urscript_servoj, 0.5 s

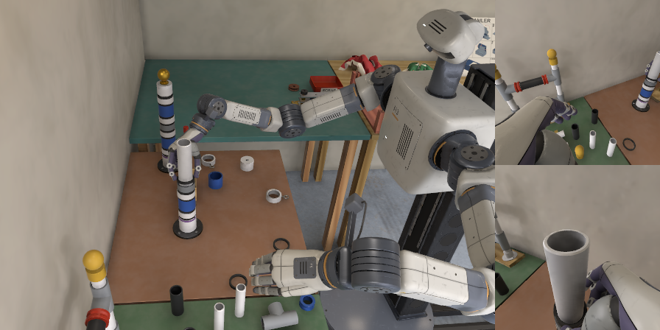R joints 57 15 -26 67 50 -70 28, 737 -85 215, -3 57 -82, 100 6 0, 31, tips 15 14 124, 15 77 125, 6 44 71, -10 41 64, -21 39 58. L joints 75 69 -47 75 109 -80 6, 576 415 368, -10 -52 -85, -98 20 -1, 96, tips 15 12 123, 21 -106 124, 4 -106 125, -13 -107 122, -28 -104 102. Torso joints 627. Camera 783 916 1015, -18 -78 -61, -98 19 5
servoj([0.9923, 0.2532, -0.4545, 1.1761, 0.8780, -1.2134, 0.4960]) # right
rq_move(173) # right
set_thumb([0.015, 0.014, 0.124]) # right
set_index([0.015, 0.077, 0.125]) # right
set_middle([0.006, 0.044, 0.071]) # right
set_ring([-0.010, 0.041, 0.064]) # right
set_little([-0.021, 0.039, 0.058]) # right
servoj([1.3157, 1.2013, -0.8260, 1.3118, 1.8962, -1.3967, 0.0996]) # left
rq_move(0) # left
set_thumb([0.015, 0.012, 0.123]) # left
set_index([0.021, -0.106, 0.124]) # left
set_middle([0.004, -0.106, 0.125]) # left
set_ring([-0.013, -0.107, 0.122]) # left
set_little([-0.028, -0.104, 0.102]) # left
set_torso([0.627])

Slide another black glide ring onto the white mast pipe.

servoj([0.9823, 0.2529, -0.4551, 1.1745, 0.8759, -1.2034, 0.4908]) # right
rq_move(158) # right
set_thumb([0.015, 0.011, 0.124]) # right
set_index([0.015, 0.081, 0.125]) # right
set_middle([0.006, 0.044, 0.072]) # right
set_ring([-0.010, 0.041, 0.063]) # right
